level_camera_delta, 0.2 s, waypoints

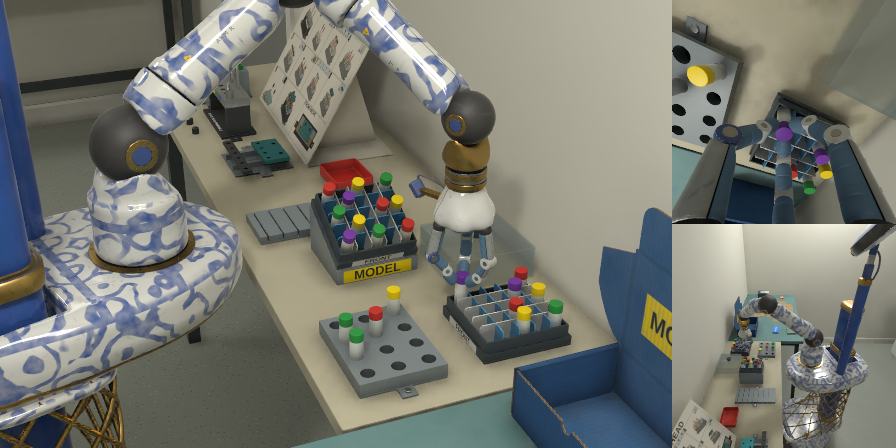R 175 740 1228, 1 100 0, 97 -1 26, 14, tips 0 -15 146, 13 8 146, -14 8 146. Base. Camera 818, -1 47 88, 100 2 0

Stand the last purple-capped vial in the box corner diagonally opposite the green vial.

R500513500500499501486t500512494i484491491m516490490 B500500500
